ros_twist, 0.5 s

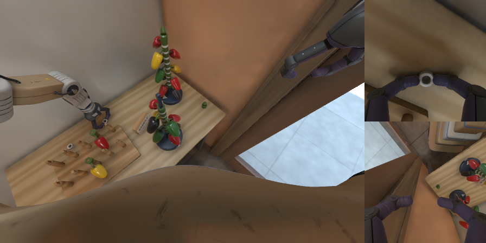R 287 -280 1218, 15 0 -99, -4 100 0, 39, tips 0 -28 130, 0 27 131. L 430 403 780, 0 0 -100, 94 -33 0, 20, tips 0 20 129, 0 -16 129. Base. Camera 80 -3 1436, 45 -3 -89, -6 -100 0

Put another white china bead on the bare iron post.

right_twist: {linear: {x: 0.000, y: 0.000, z: 0.000}, angular: {x: 0.00, y: 0.00, z: 0.00}}
right_gripper: {position: 0.039}
right_thumb: {thumb_x: 0.000, thumb_y: 0.000, thumb_z: 0.000}
right_index: {index_x: 0.000, index_y: 0.000, index_z: 0.000}
left_twist: {linear: {x: -0.001, y: -0.012, z: 0.071}, angular: {x: 0.01, y: -0.01, z: -0.03}}
left_gripper: {position: 0.005}
left_thumb: {thumb_x: 0.000, thumb_y: -0.002, thumb_z: -0.001}
left_index: {index_x: 0.000, index_y: 0.002, index_z: -0.001}
cmd_vel: {linear: {x: 0.000, y: 0.000}, angular: {z: 0.000}}
